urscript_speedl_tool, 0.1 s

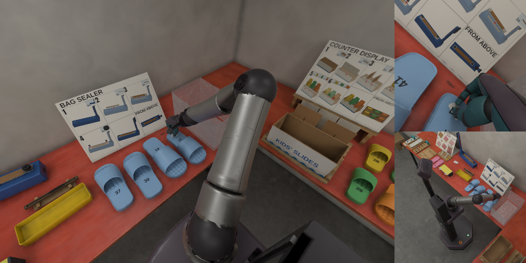R -126 711 630, -6 100 6, -72 -9 69, 0, tips 15 37 124, 16 57 125, 7 43 74, -10 41 66, -22 40 59. Base. Head -42 48. Camera 1526, 0 74 67, 100 0 0

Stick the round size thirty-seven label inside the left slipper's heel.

speedl(in_tool([0.001, 0.000, 0.006, 0.00, 0.00, 0.00]), a=5)
rq_move(255)
set_thumb([0.000, 0.000, 0.000])
set_index([0.000, 0.000, 0.000])
set_middle([0.000, 0.000, 0.000])
set_ring([0.000, 0.000, 0.000])
set_little([0.000, 0.000, 0.000])
set_base([0.000, 0.000, 0.00])
set_head([0.00, 0.00])
